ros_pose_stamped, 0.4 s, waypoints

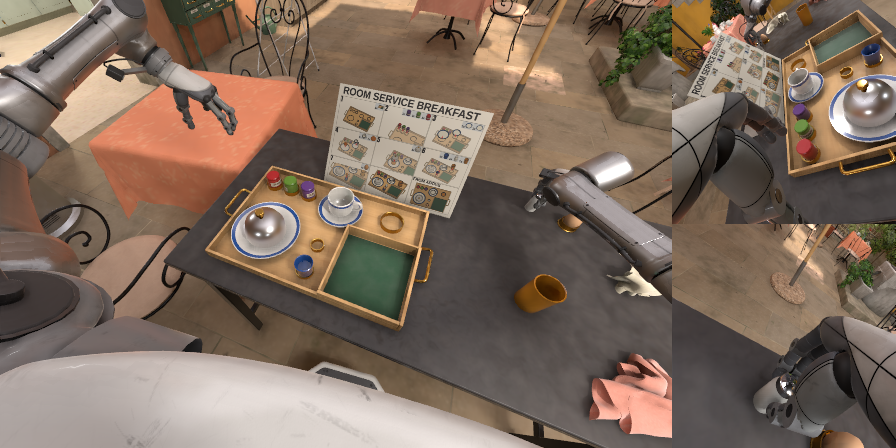R 775 -449 862, 0 0 -100, 96 -27 0, 23, tips 15 31 134, 26 71 135, 6 69 135, -11 44 65. L 629 491 1052, 0 0 -100, -16 99 0, 95, tips 10 5 134, 26 -106 136, 6 -107 135, -11 -44 71. Base. Head 14 54. Camera 127 19 1458, 56 14 -82, 25 -97 0
right_pose: {position: {x: 0.7755, y: -0.4489, z: 0.8624}, orientation: {x: 0.798, y: 0.602, z: -0.002, w: 0.001}}
right_gripper: {position: 0.0227}
right_thumb: {thumb_x: 0.0153, thumb_y: 0.0308, thumb_z: 0.1340}
right_index: {index_x: 0.0255, index_y: 0.0709, index_z: 0.1354}
right_middle: {middle_x: 0.0064, middle_y: 0.0686, middle_z: 0.1354}
right_ring: {ring_x: -0.0107, ring_y: 0.0435, ring_z: 0.0650}
left_pose: {position: {x: 0.6286, y: 0.4912, z: 1.0519}, orientation: {x: 0.080, y: -0.997, z: 0.002, w: 0.001}}
left_gripper: {position: 0.0951}
left_thumb: {thumb_x: 0.0095, thumb_y: 0.0048, thumb_z: 0.1340}
left_index: {index_x: 0.0256, index_y: -0.1065, index_z: 0.1355}
left_middle: {middle_x: 0.0064, middle_y: -0.1067, middle_z: 0.1354}
left_ring: {ring_x: -0.0106, ring_y: -0.0438, ring_z: 0.0709}
base: {forward: 0.0000, left: 0.0000, turn_left: 0.000}
head: {pan: 0.251, tilt: 0.949}

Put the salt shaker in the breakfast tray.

right_pose: {position: {x: 0.7755, y: -0.4489, z: 0.9024}, orientation: {x: 0.796, y: 0.606, z: -0.002, w: 0.002}}
right_gripper: {position: 0.0083}
right_thumb: {thumb_x: 0.0163, thumb_y: 0.0444, thumb_z: 0.1298}
right_index: {index_x: 0.0244, index_y: 0.0644, index_z: 0.1331}
right_middle: {middle_x: 0.0061, middle_y: 0.0622, middle_z: 0.1328}
right_ring: {ring_x: -0.0107, ring_y: 0.0447, ring_z: 0.0615}
left_pose: {position: {x: 0.6284, y: 0.4915, z: 1.0517}, orientation: {x: 0.080, y: -0.997, z: 0.001, w: 0.001}}
left_gripper: {position: 0.0960}
left_thumb: {thumb_x: 0.0092, thumb_y: 0.0047, thumb_z: 0.1340}
left_index: {index_x: 0.0253, index_y: -0.1073, index_z: 0.1355}
left_middle: {middle_x: 0.0064, middle_y: -0.1065, middle_z: 0.1354}
left_ring: {ring_x: -0.0106, ring_y: -0.0438, ring_z: 0.0710}
base: {forward: -0.0001, left: 0.0001, turn_left: 0.000}
